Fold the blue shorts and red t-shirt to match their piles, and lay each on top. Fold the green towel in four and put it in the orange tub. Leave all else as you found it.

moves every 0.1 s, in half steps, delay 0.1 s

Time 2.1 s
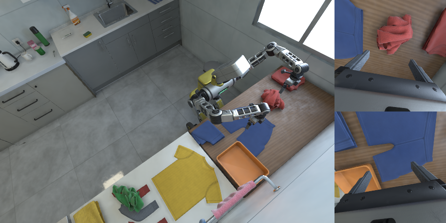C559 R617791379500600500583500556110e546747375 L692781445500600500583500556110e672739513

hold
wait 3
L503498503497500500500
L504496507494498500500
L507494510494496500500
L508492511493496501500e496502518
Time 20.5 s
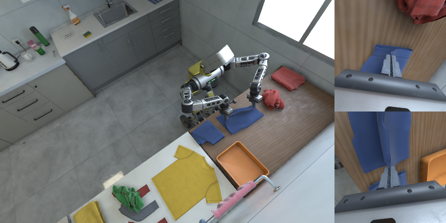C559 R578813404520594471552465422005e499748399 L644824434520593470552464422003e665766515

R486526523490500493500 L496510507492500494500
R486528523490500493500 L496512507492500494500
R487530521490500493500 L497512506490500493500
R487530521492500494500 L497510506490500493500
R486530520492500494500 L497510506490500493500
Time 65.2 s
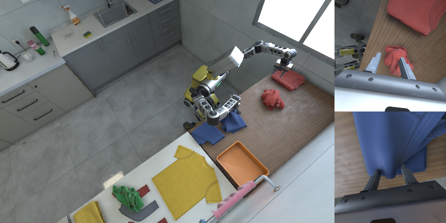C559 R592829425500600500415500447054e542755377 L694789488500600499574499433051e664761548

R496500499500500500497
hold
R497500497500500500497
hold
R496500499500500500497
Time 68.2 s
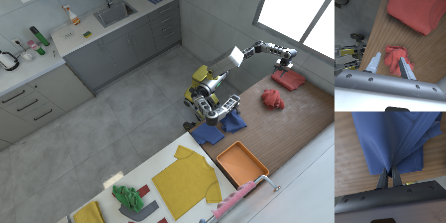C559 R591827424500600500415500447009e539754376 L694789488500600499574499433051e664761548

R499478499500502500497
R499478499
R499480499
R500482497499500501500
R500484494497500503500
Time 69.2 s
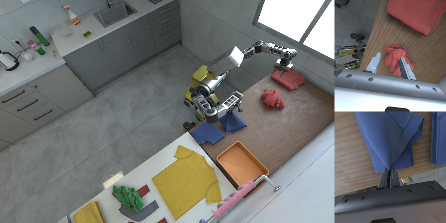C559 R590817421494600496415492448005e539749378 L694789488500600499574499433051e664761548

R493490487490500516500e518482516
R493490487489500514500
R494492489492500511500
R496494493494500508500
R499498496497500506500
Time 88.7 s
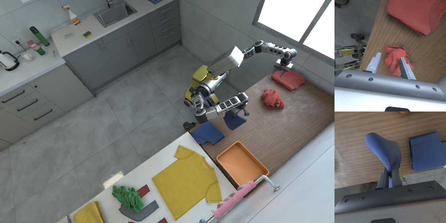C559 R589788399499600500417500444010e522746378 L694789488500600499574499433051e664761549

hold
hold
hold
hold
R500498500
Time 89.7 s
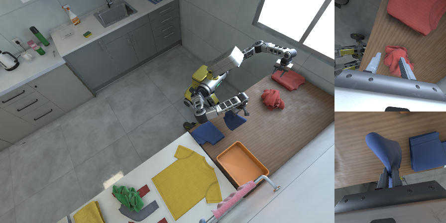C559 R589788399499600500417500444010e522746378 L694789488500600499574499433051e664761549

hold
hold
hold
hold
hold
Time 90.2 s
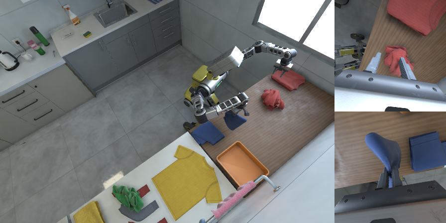C559 R589788399499600500417500444010e522746378 L694789488500600499574499433051e664761549

hold
hold
hold
hold
hold
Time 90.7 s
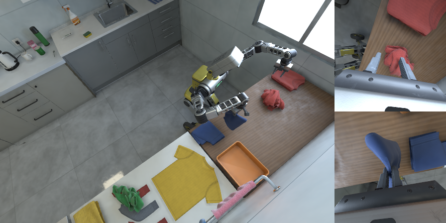C559 R589788399499600500417500444010e522746378 L694789488500600499574499433051e664761549

hold
hold
R496494496501494499500
R492490494501488499500
R487486493500484500500
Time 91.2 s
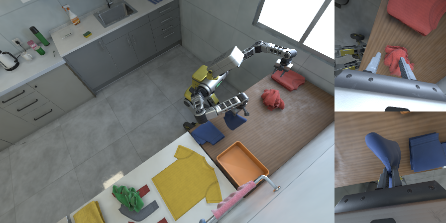C559 R589787399500600501419500442010e522747378 L694789488500600499574499433051e664761549

R487482493500482500500
R487480490500480500500
R484482490500478500500
R484482490500478500500
R483480489500476500500
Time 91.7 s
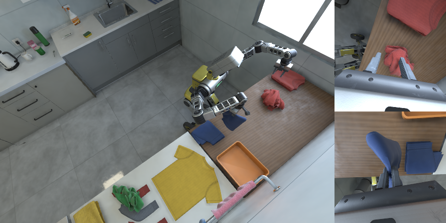C559 R585783396500600500429500430010e519747377 L694789488500600499574499433051e664761549

R483482489500476500500
R482486487500474500500
R480490489500474500500
R480494489500476500500
R479496484500474500500
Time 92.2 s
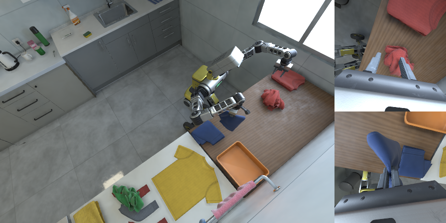C559 R580779393500600500449500414009e515749376 L694789488500600499574499433051e664761549

R477498483497472500500e473502504
R473500482496472499500e466496509
R470500479494470500500e466506503
R469502475494468500500e469514500
R467502473494468500500e467514501
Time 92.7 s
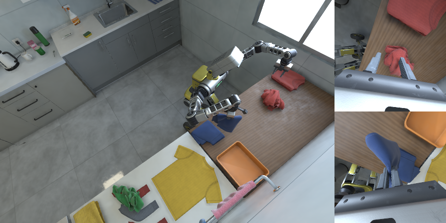C559 R573779388501600497474497403008e508751377 L694789488500600499574499433051e664761548

R466500475492466500500e462510504
R465500473490464499500e462514504
R465500473490464499500e462520504
R463502472490466499500
R465502470490466499500
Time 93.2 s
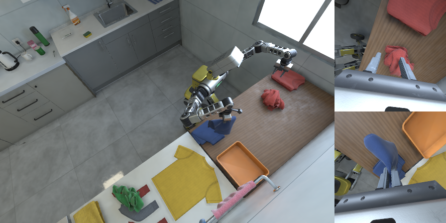C559 R564780380504599490506489401008e498755378 L694789488500600499574500433051e664761549

R466502472490466499500
R467500473489468500500
R469500475490468501500
R470500476492470500500
R472500477493474499500
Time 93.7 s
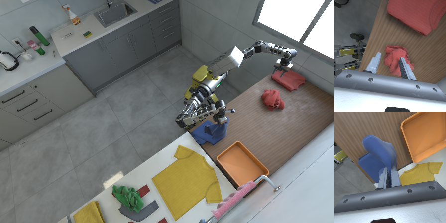C559 R555780373509598483535481408008e489763379 L694789488500600499574499433051e664761548

R475500480493476499500
R480500483493478499500
R483500486494482500500
R487500490496488501500
R493500493497494500500
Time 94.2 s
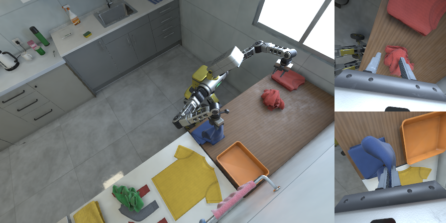C559 R549780368514597479552475418008e483769381 L694789488500600499574499433051e664761548

R499500499
hold
hold
hold
hold
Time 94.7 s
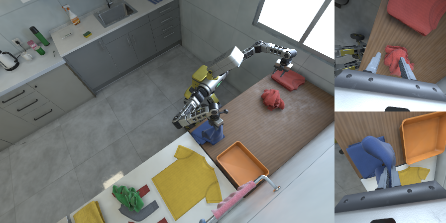C559 R548780368514597479553474419008e482770381 L694789488500600499574499433051e664761548

R500500500500498500500 L501500499 B500500499
R503500500 L500500497 B500500497
R504498499 L500500494 B500500495
R506498500 L500500494500502500500 B499500494
R508500500500498500500 L500500494 B499500493
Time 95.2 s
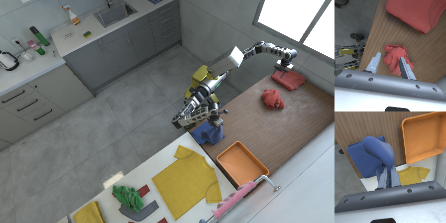C559 R548780368514597479553474419008e481770381 L694789486500600499574500432051e664761547

R511500500500496500500 L500500494 B499500491
R514500497500496500500 L500500492500502500500 B500500489
R516498499500496500500 L500500492 B500500487
R518498499500496500500 L500500492 B499500486
R521500499500496500500 L499500493 B499500485
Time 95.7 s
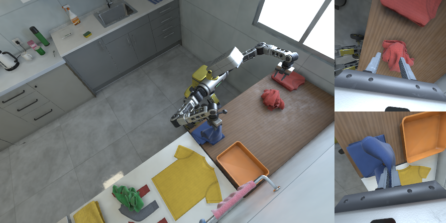C559 R546780368514597478552474419008e479768383 L693789480500600499570500429051e666761541

R524500499500494500500e510482499 L497500494500502500500 B499500484
R528500497500494500500e514480497 L500500494 B499500482
R530498499500492500500 L500500494e497492497 B498500481
R531498497500492500500 L500500494 B498500480
R533498499500492500500 L499498496500502500500 B499500479
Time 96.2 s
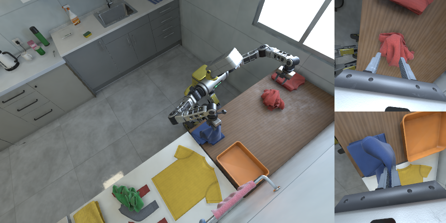C559 R544780368514597479552475418008e475764387 L691789468500600500564500423051e669760533

R537500497499492499500 L499500496 B499500478
R538500496499492499500 L499502496 B499500478
R538498496500492500500 L499500496 B498500477
R540498497500490500500 B498500476
R540500497500490500500 L500500497 B498500476
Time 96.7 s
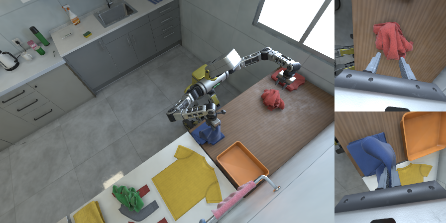C559 R543780368514597478550475417008e473760391 L687789456500600500557500418051e671759523

R542500497500490500500 B499500476
R544498496500490500500 B499500476
R544498496499490499500 L500500500 B498500475
R542498497499492499500 L499500499500502500500 B498500475
R542500497500490500500 B498500476
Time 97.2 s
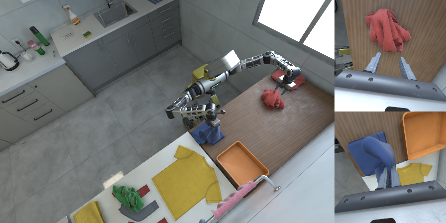C559 R543780368514597478550474418008e471756395 L683789444500600500550500413051e673759511

R544500496500490500500 L501500501 B499500477
R545500497500490500500e531482491 B499500477
R542500497500490500500 B499500477
R540498497500490500500 B498500477
R540500497499492499500 L501500501 B498500478
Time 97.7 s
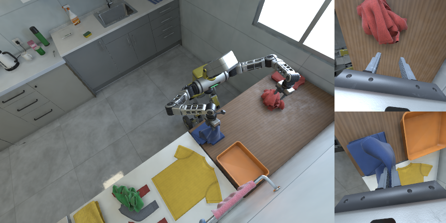C559 R543780368513597478550475417008e471752400 L677789432500600500540500408051e673759501

R540500497499492499500 L501500504500498500500 B498500480
R540498497500490500500 L503500506 B499500481
R540498497500490500500 L503500506 B499500482
R537500497500492500500 L503500503 B499500483
R533500499500494500500 L501500504 B499500484
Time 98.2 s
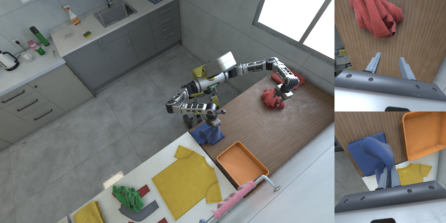C559 R544780368514597478551474418008e471750403 L673789425500600500534500406051e673759493

R530498499500494500500 L501500504500498500500 B499500485
R528500497500492500500 L503500506 B499500487
R527500499 L503500506 B499500488
R524498499499494499500 L506500506499498501500 B499500490
R521498499499494499500 L506500506 B500500492
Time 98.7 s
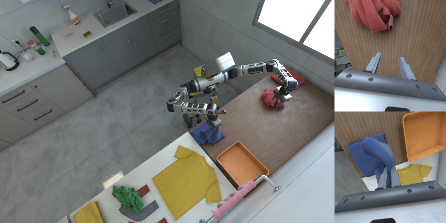C559 R545780368514597479551475418008e473749405 L669789420500600500530500405051e673760488

R520500500500496500500 L504500507500498500500 B500500493
R517500500500496500500 L503500506 B500500495
R511498500 L503500506 B500500497
R508498500500498500500 L504500507500498500500 B500500498
R511500497500498500500 L504500507
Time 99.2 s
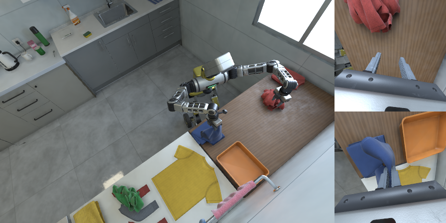C559 R547780368515597478552474419008e475748406 L669789419499600500529500404051e673760486

R510500496500496500500 L503500506 B498500500
R510500493 L503500506 B496500500
R507498490 B493500500
R506498486 B492500500
R503500483e508494500 B491500500
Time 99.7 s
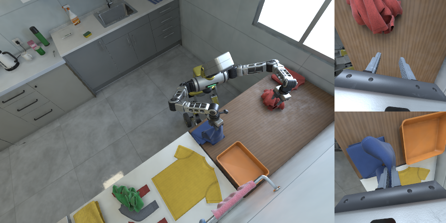C559 R548780367515597479554474420008e477748407 L669789422499600500530500405051e673761489

R506500480 B489500500
R508498477499500501500 B488500500
R508498475 L500500500 B487500500
R508500472 B486500500
R508500472 B484500500
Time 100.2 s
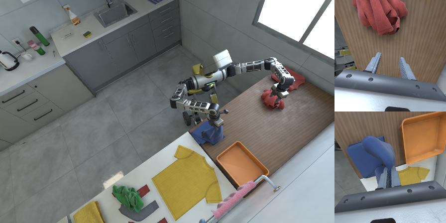C559 R548780367514597479554474420008e479748411 L667789428499600500530500405051e672761495

R508498472 B484500500
R510498470 B484500500
R510500467 B484500500
R508500469 B484500500
R508500472 B484500500
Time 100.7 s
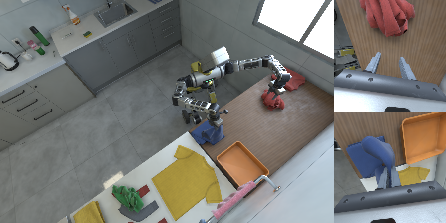C559 R548780367514597479554475420008e483749418 L665789436499600500530500405051e669761503

R508500472 B485500500
R508498475 B486500500
R507498476 B487500500
R507500479 B488500500
R507500482 B490500500
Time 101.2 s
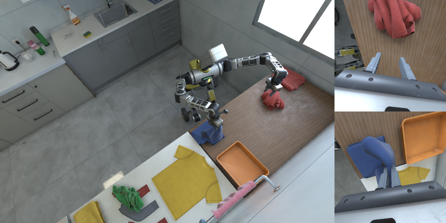C559 R548780368514597479554474420008e488750424 L662789444500600500530500405051e667761510

R506500483 B491500500
R504500484 B493500500
R501498490 B495500500
R503498494 B497500500
hold
